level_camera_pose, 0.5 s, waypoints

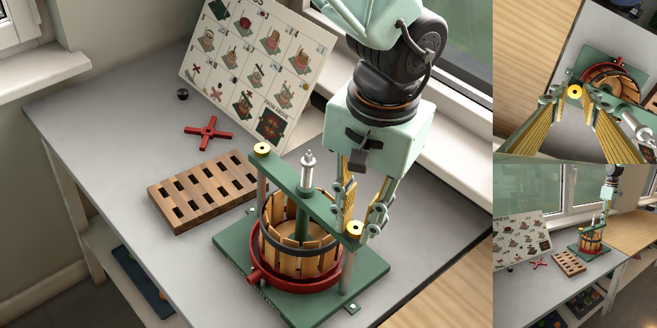R 168 685 554, 0 100 0, -82 0 58, 29. Base. Camera 906, -1 71 71, 100 1 0
R542671388500600500418500558029 B500500500

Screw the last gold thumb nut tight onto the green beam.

R542671388500600500432500574042 B500499500
